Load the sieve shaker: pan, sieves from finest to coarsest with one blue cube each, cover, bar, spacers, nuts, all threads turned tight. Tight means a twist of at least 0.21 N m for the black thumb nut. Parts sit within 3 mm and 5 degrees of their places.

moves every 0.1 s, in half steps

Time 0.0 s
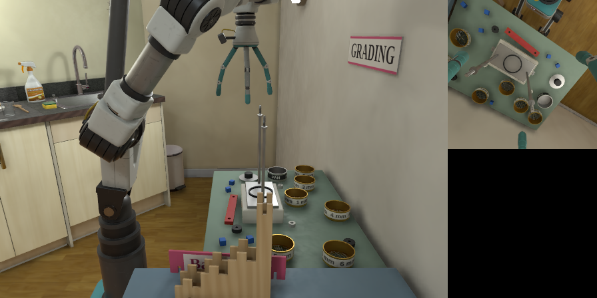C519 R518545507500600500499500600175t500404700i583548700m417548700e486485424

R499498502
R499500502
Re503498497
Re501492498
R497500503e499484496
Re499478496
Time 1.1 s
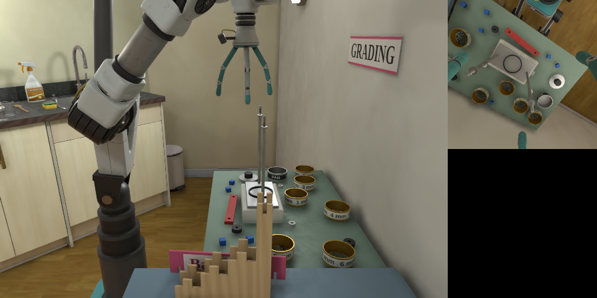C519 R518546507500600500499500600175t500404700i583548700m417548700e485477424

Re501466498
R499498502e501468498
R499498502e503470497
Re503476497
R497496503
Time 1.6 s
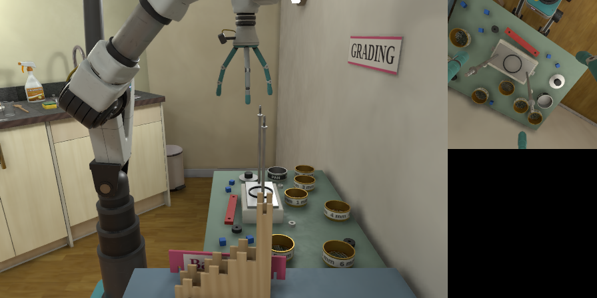C519 R518546507500600500499500600175t500404700i583548700m417548700e485470424

Re501488498
hold
hold
hold
hold
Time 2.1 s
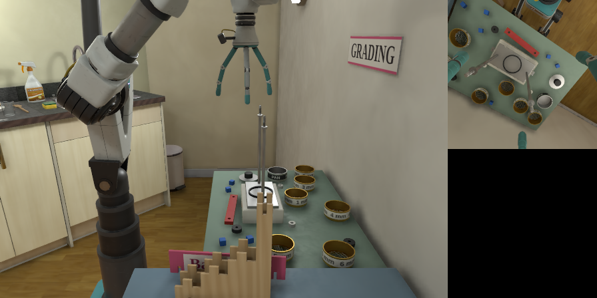C519 R518546507499600500499500600175t500404700i583548700m417548700e485468424

hold
B500505500
B501515500
B501528500
B501540500
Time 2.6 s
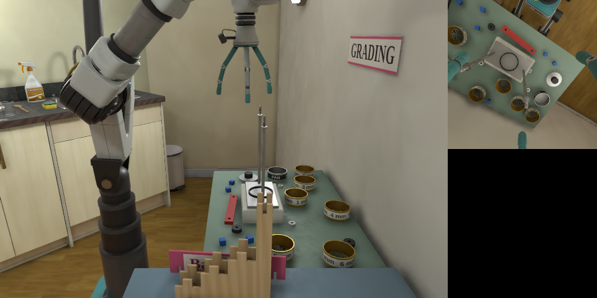C519 R519545513500600501499499600175t500404700i583548700m417548700e486468430

B502550500
B503558500
B503563500
B502565500
B502566500
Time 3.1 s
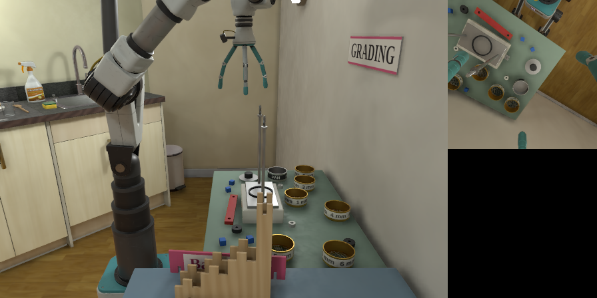C519 R519546548500600500499500600175t500404700i583548700m417548700e487468462

B502565500
B503562500
B503557500
B502550500
B501541500
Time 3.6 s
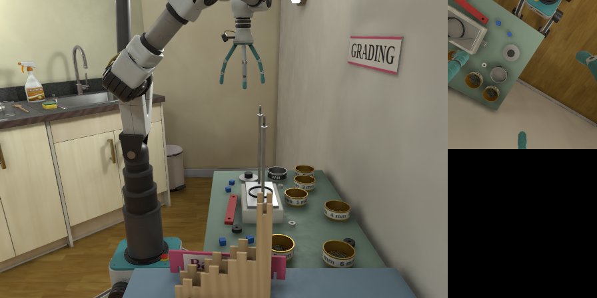C519 R520546578499600500499500600175t500404700i583548700m417548700e487468492

B501531500
B501519500
hold
hold
hold
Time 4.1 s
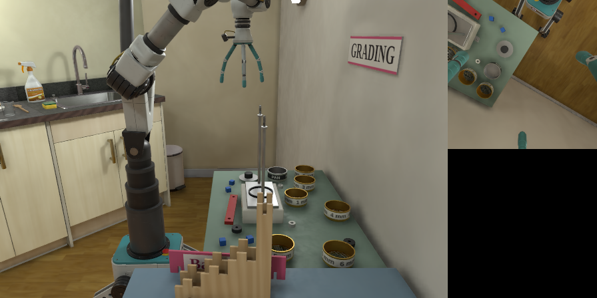C519 R520545584500600500499500600175t500404700i583548700m417548700e487468500

hold
hold
hold
hold
hold
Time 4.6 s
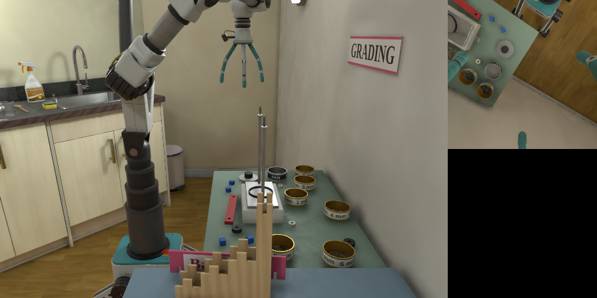C519 R520545584500600500499500600175t500404700i583548700m417548700e488468501

hold
hold
hold
R500506500500496500500
R506516499500490500500t500503500i498499500m502499500
R513534493500482500500t500508500i493496500m507496500
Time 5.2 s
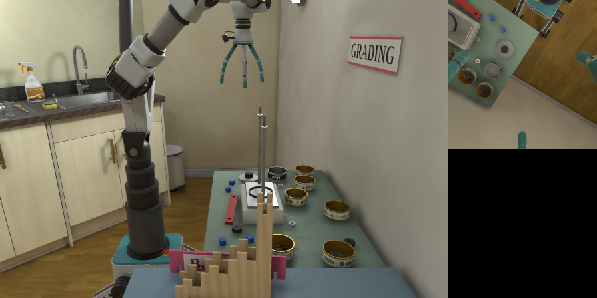C519 R521547584500600500497500600175t500405700i583548700m417548700e488468501

R522550488500472500500t500512500i490494500m510494500
R527566483500464502500t500511500i490495500m510495500
R533576482500458502500t500511500i491495500m509495500
R535582481500454500500t500511500i491495500m509495500
R535586481500452500500t500511500i491494500m509494500
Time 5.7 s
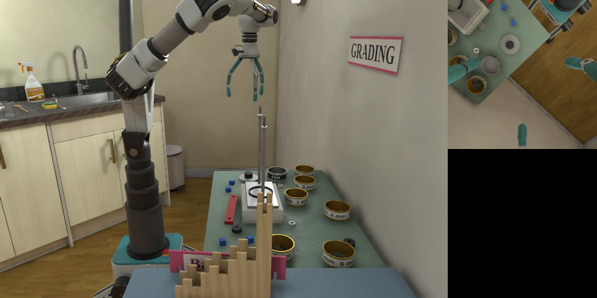C519 R527560580498600500471499596141t500424700i567539700m433539700e495477497

R532586480500452500500t500511500i491494500m509494500
R532584480500454500500t500511500i491494500m509494500
R534584479500454500500t500511500i490495500m510495500
R534584479500454500500t500511500i490495500m510495500
R535584481500454502500t500501500i499500500m501500500
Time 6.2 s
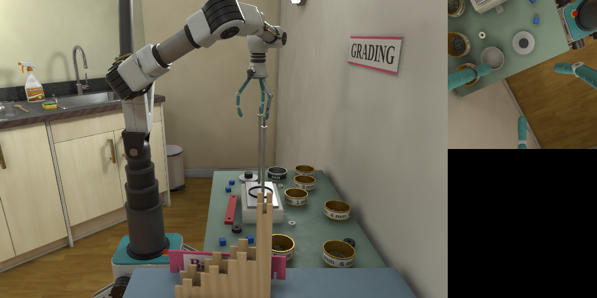C519 R535579575498600500440499580105t500442700i551530700m449530700e502490495

R536584481500454502500t500512499i486492499m514492499e524556490
R536584479502452500500t500502500i498499500m502499500
R534584479502452500500t500503500i497498500m503498500
R534584479502452500500i502501500
R534584479500454500500
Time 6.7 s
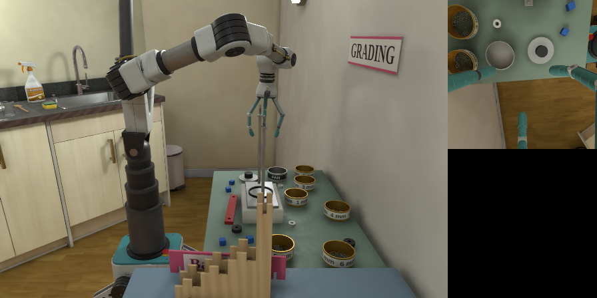C519 R542597571496600500417497555093t500447700i546527700m454527700e507502493

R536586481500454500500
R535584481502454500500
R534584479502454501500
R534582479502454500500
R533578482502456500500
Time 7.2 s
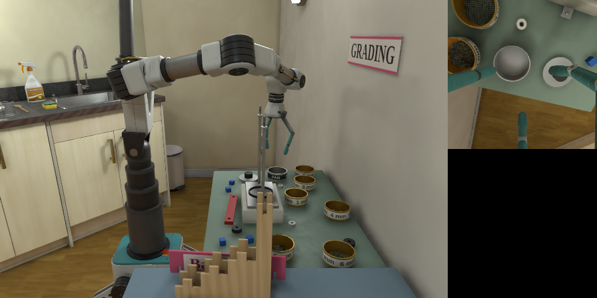C519 R550616566495600500403495524093t500447700i545526699m454527700e511515493

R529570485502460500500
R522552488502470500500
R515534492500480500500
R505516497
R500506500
